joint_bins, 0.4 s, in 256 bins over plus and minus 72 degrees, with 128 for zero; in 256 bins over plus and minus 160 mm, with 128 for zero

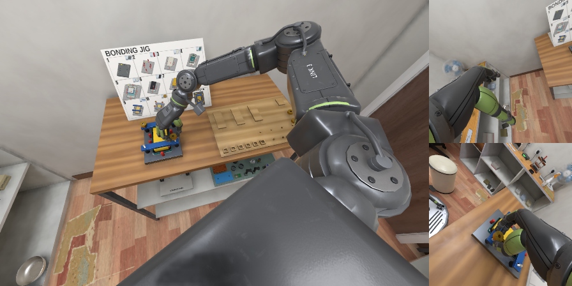R joints 96 45 -115 97 122 -40 -51, 462 -127 91, 0 0 -100, 12 99 0, 20, tips 15 29 124, 24 64 125, 6 64 125, -10 43 56, -22 41 51. L joints 125 70 -73 100 92 -106 31, 402 370 477, 0 0 -100, -100 0 0, 96, tips 15 12 123, 21 -106 124, 4 -106 125, -13 -107 122, -28 -104 102. Torso joints 421. Base. Head -37 56. Camera 79 -41 578, 45 -33 -83, -60 -80 0

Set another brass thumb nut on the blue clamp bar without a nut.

126 128 128 127 128 129 127 14 128 128 128 128 128 128 128 128 128 128 128 128 128 128 128 128 128 128 128 128 128 128 255 128 128 128 128 128 128 128 128 128 128 128 128 128 128 128 128 128 128 128 128 128
